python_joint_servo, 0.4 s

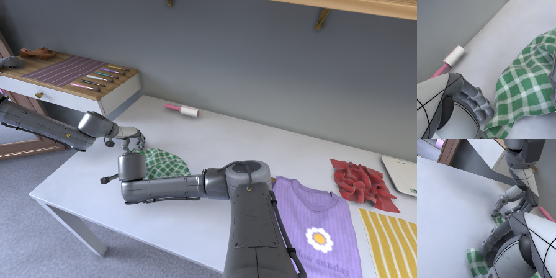R joints 67 12 -97 95 20 -61 82, 546 200 17, 2 1 -100, 78 62 3, 27, tips 15 27 135, 25 71 135, 7 70 135, -11 70 131. L joints 64 65 -105 98 13 -19 82, 675 287 17, 3 -1 -100, -89 45 -3, 33, tips 14 -25 134, 25 -73 136, 6 -74 135, -11 -75 131. Torso joints 712. Base. Camera 198 -170 673, 71 17 -69, 31 -95 8
right.servo_j([1.163, 0.203, -1.690, 1.664, 0.348, -1.060, 1.437])
right.gripper.move(0.027)
right.move_thumb(0.015, 0.027, 0.135)
right.move_index(0.025, 0.071, 0.135)
right.move_middle(0.007, 0.070, 0.135)
right.move_ring(-0.011, 0.070, 0.131)
left.servo_j([1.116, 1.143, -1.836, 1.716, 0.222, -0.329, 1.434])
left.gripper.move(0.033)
left.move_thumb(0.014, -0.025, 0.134)
left.move_index(0.025, -0.073, 0.136)
left.move_middle(0.006, -0.074, 0.135)
left.move_ring(-0.011, -0.075, 0.131)
torso.move(0.712)
base.move(0.000, 0.000, 0.000)

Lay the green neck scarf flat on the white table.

right.servo_j([1.157, 0.200, -1.693, 1.654, 0.338, -1.054, 1.441])
right.gripper.move(0.010)
right.move_thumb(0.017, 0.037, 0.134)
right.move_index(0.025, 0.062, 0.135)
right.move_middle(0.007, 0.061, 0.135)
right.move_ring(-0.011, 0.062, 0.131)
left.servo_j([1.102, 1.150, -1.826, 1.720, 0.212, -0.328, 1.436])
left.gripper.move(0.018)
left.move_thumb(0.016, -0.032, 0.134)
left.move_index(0.025, -0.063, 0.136)
left.move_middle(0.006, -0.066, 0.135)
left.move_ring(-0.011, -0.066, 0.131)
